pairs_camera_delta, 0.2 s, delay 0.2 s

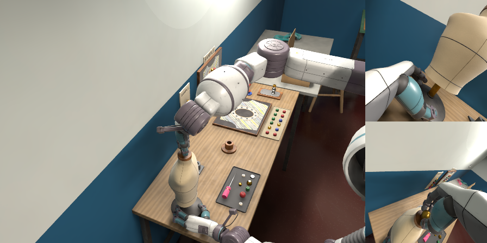R 6 98 1157, 3 79 61, -8 -60 79, 20, tips 20 37 153, 34 77 154, 8 78 154. L 30 371 1331, -25 -25 93, 97 -6 25, 80, tips 24 -9 154, 30 -108 155, 8 -111 155. Base. Camera 1919, -4 -79 -61

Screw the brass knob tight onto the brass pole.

R: position x=+0 y=-2 z=+2 rotation rx=+1.0 ry=+8.3 rz=+5.8 grip=+2 thumb thumb_x=+1 thumb_y=-2 thumb_z=+0 index index_x=+0 index_y=+1 index_z=+0 middle middle_x=+0 middle_y=+1 middle_z=+0 | L: position x=+0 y=+4 z=+2 rotation rx=-0.4 ry=+0.3 rz=-0.5 grip=-1 thumb thumb_x=-3 thumb_y=+1 thumb_z=+0 index index_x=+0 index_y=+0 index_z=+0 middle middle_x=-2 middle_y=+2 middle_z=-1 | base forward=+0 left=+0 turn_left=+0.0
